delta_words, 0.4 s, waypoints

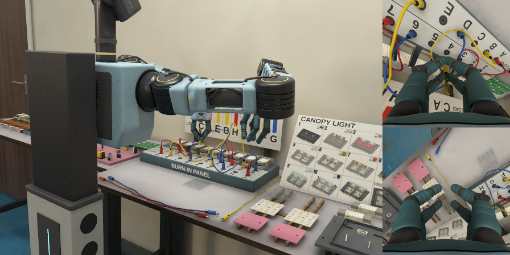R 206 271 1103, -20 98 -7, -34 0 94, 15, tips 19 -16 131, 19 16 131, -19 17 131, -19 -16 131. L 52 359 1455, 1 98 21, -100 0 6, 0, tips 19 3 131, 19 -6 133, -19 -8 132, -19 8 132. Base. Camera 504, 1 22 98, 100 -3 0

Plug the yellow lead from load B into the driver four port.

R right 0 open 1t500500500i500500500m500500500r500499500 L left 2 down 6 near 26 tipaway 0 open 1t500475483i500540469m500537473r500463472 B500500500
